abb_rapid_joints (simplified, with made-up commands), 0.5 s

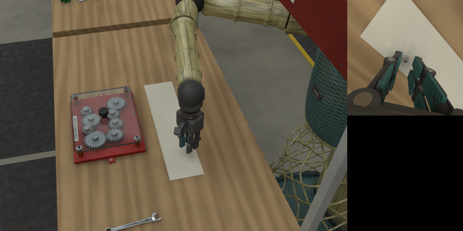R joints 94 31 83 112 91 83 53, 649 8 49, 0 0 -100, 47 -89 -1, 24. Torso joints 619. Base. Camera 904 879 1090, -16 -69 -71, -98 22 0
MoveAbsJ [93.8,30.8,82.5,111.5,91.3,83.5,52.7], v10, fine, tool0;
g_MoveTo 23.8;
Set_torso [618.6];
Set_base [0.0,0.0,0.0];

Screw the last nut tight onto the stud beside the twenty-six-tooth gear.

MoveAbsJ [92.5,30.7,81.1,111.3,89.5,81.9,58.2], v60, fine, tool0;
